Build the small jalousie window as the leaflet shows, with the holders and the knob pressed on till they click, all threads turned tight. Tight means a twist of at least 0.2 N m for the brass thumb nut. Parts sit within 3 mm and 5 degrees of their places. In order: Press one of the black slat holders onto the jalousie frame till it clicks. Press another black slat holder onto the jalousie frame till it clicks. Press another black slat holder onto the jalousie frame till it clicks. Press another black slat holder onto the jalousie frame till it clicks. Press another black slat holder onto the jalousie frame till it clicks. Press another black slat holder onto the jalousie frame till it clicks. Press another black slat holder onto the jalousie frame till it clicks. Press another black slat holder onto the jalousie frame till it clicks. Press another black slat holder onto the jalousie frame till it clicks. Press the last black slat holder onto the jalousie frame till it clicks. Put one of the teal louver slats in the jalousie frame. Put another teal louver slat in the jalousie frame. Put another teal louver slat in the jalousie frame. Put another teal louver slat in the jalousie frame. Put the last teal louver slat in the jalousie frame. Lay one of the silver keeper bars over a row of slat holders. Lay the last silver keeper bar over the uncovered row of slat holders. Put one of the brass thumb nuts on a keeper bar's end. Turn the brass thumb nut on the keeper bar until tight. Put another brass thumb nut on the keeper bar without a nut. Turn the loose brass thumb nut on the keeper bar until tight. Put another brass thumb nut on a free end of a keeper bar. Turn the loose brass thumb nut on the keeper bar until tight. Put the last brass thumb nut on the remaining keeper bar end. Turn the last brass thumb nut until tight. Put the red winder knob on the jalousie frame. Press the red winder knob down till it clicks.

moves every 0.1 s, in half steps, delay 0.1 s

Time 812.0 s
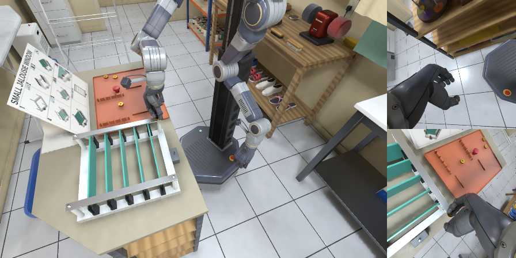C549 R466635387528589463444546569025t515525625i523565625m506566625r490540566l479539560e447599455 L564708385532591528568458560038t515480624i521427625m504426625r488426622l472424610e537622447

R512514502i501498501m500497501
R512502502t500506500i501497501
R512488500t500505500i500496500m500495500e496494498
R508482502500486500500t501510497i499495498m500495498e486484494
R502488506506444506500t502525490i498487495m499487494r500500497l500500498e478476494
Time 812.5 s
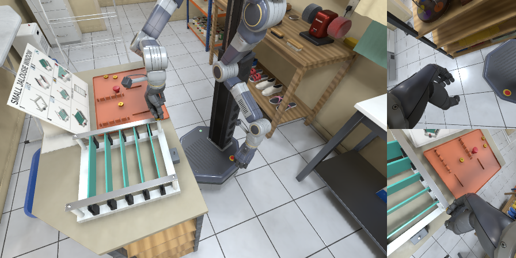C549 R468633386530589465442546567011t516534624i524559625m506560625r490540566l479539560e446598455 L564708385532591528568458560038t515480624i521427625m504426625r488426622l472424610e536622447

R502498508508410512500t499500500i500499500m500499500r500500501l500501500e476472497
R500500508508398516500t500503499i500499500m500498500r500500499l500500499e472472503
R500504510506396518500t500497502i500501501m500502502r500500497l501500497e470476509
R500504508502394518500t500498501i500501501m500501501r500500501l500500501e464480517
R498502508498394518500t499493503i500503502m500503502e461482527
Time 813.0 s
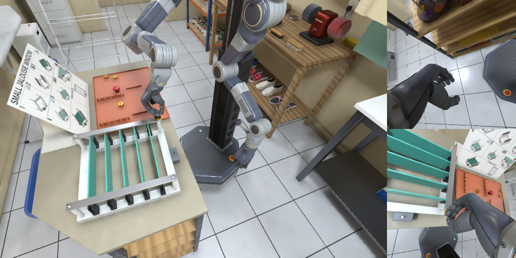C549 R468633389531595502405531493000t516541622i523556624m506556624r490540563l479539557e438591456 L564708385532591528568458560038t515480624i521427625m504426625r488426622l472424610e536622447

R496502506494396518500i500503501r500500502l500500502e455484537
R496502506490396516500r500500501l500500501
R496502504488396512500e451486557
R496502502486394510500
R498502502484394508500e456486571
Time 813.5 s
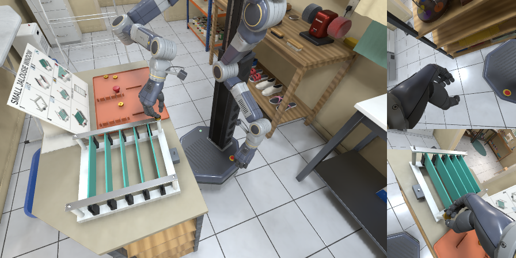C549 R465634390507599513453514413009t515535625i523559625m506559626r490540566l478539560e426587469 L564708385532591528568458560038t515480624i521427625m504426625r488426622l472424610e536622447

R500502502482400504500
R498500500484408500500e463470555
R498500500486416498500e469462537
R498508498490444498500
R500522498494478498500
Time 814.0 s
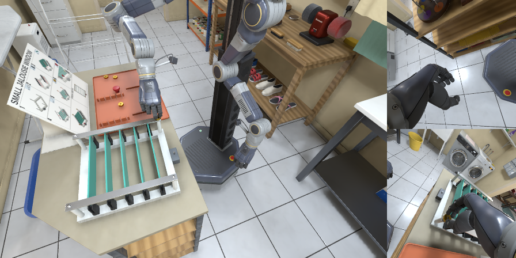C549 R465635390499600501529501404009t515535625i523559625m506559626r490540566l478539560e418581482 L564708385532591528568458560038t515480624i521427625m504426625r488426622l472424610e536622447

R502526500
R500530504
R500536504504522500500i501503501
R500538506506548500500t501501499m501503501
R498538506506564500500i502505502m501503501e526548493
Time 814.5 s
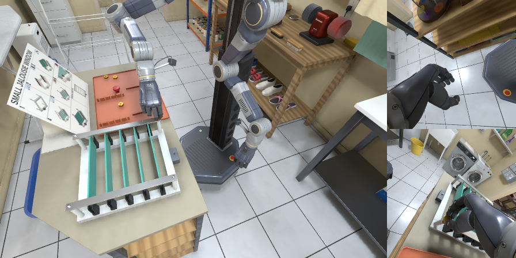C549 R465636389500600497516497401007t512534624i523555624m506558624r490540566l478539560e420585483 L564708385532591528568458560038t515480624i521427625m504426625r488426622l472424610e537622447

R498538504506570500500t504501500m501503502e532550485
R496536504506572500500i501507503m500503502e537550477
R496536506506572498500t506506499i500504502m500500501r500500499l500500499e541546469
R496536506506572498500t506512496i499501500m499496499r500500497l501500497e543542463
R496536506506570498500t507515495i499499499m499494498e545536459
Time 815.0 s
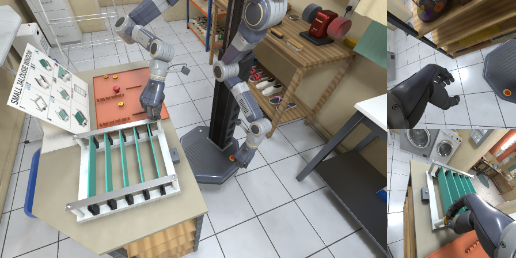C549 R466637389500600497460497408007t509535624i523553623m507560624r490540566l478539559e426593477 L565708385531591528568458560038t515480624i521427625m504426625r488426622l472424610e537622447

R496536508506552498500r500500497e535524469
Rt510520493i500497499m499490498r500500497l501500497e520516490
Rt511527489i499494498m498486496
R496534512506506498500t512530488i499493498m498485496r500500497
Rt512529488i499495498m498485496r500500497l500500498
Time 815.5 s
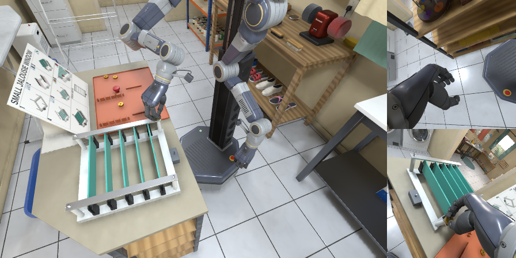C549 R466637390499600498437498423000t508540622i522549621m506552621r490540561l479539555e432597470 L565708385531591528568458560038t515480624i521427625m504426625r488426622l472424610e537622447

Rt510522491i500498500m500496499
R494522500t509516494i500502501m500500499r500500499
R494506500t507499499i501512503m500509502r500500503l500500502
R494488500t506484502i502521504m500518503r500500504l500500505
R494470498t506479503i502523505m501518504r500499504
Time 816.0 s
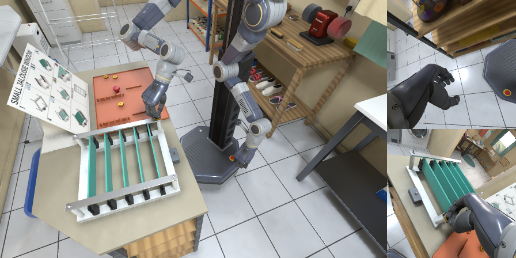C549 R465636390500600500436500423005t514539622i523558623m506560623r491540561l479539555e432597470 L564708385532591528568458560038t515480624i521427625m504426625r488426622l472424610e536622447

R500464500t502480502i501516502r500500502
R504472504t500490501i500506501m500505501r500500502l500500502
R504484504t500497500e496488494
hold
Rr500501501
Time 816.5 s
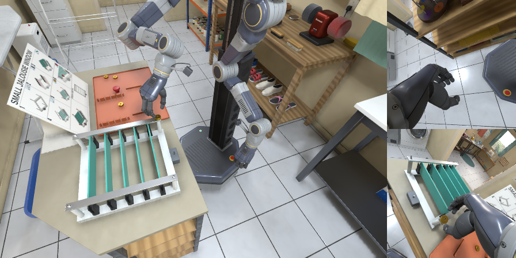C549 R465630390500600500435500424037t515521624i524573626m506572625r491539565l479539559e431594468 L564708385532591528568458560038t515480624i521427625m504426625r488426622l472424610e536622447

hold
Rr499501501
B502504504
B508511512
B514520523
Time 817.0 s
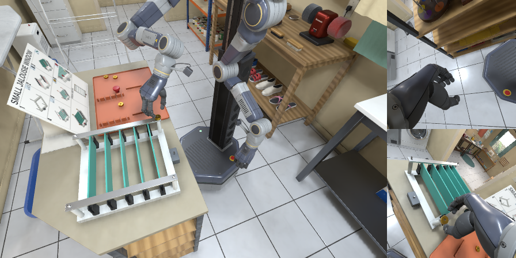C549 R466630387500600499437500423037t515521624i524573626m506572625r490540566l478539559e432594464 L566707384531591528567458561038t515480624i521427625m504426625r488426622l472424610e537622444

R502502492 B520530534
B526539543
B530545550
B532549556
B534553559
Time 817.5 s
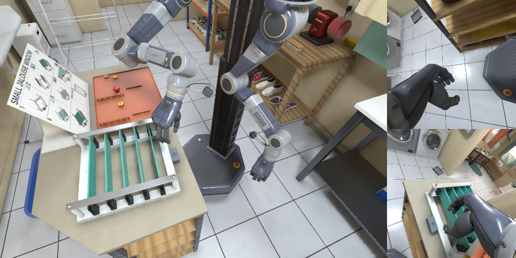C549 R487631350500600500451500413037t515521624i524573626m506572625r490540566l478539559e440594422 L585708364526590534556457571038t515480624i521427625m504426625r488426622l472424610e547622420

B535554560
B534553560
B532551558
B530547552
B526540545
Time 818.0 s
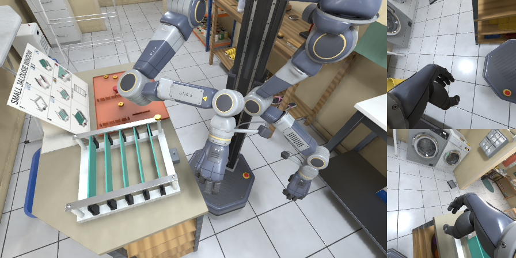C549 R523631310500600500471500404037t515521624i524573626m506572625r490540566l478539559e461594369 L616708345518590539539457582038t515480624i521427625m504426625r488426622l472424610e566622391

B522532537
B516524528
B510515517
hold
hold
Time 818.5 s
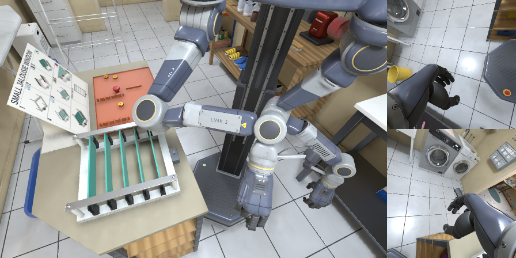C549 R540631296499600500480500402037t515521624i524573626m506572625r490540566l478539559e473594349 L630708339514591540531457585038t515480624i521427625m504426625r488426622l472424610e575622380

B500500500
Re510516507
Re525544522
Re533558533
Re537558537
